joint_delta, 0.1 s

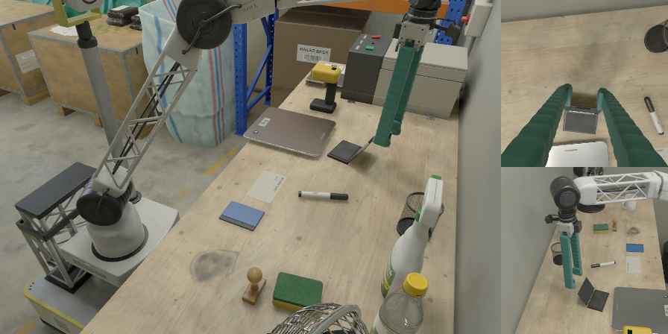R joints -24 29 55 0 96 37, 874 368 125, 0 -1 -100, -22 -98 1, 58. Torso joints 127. Camera 889 -583 665, -34 71 -61, 90 43 0

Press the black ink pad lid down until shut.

R502497505504494499500
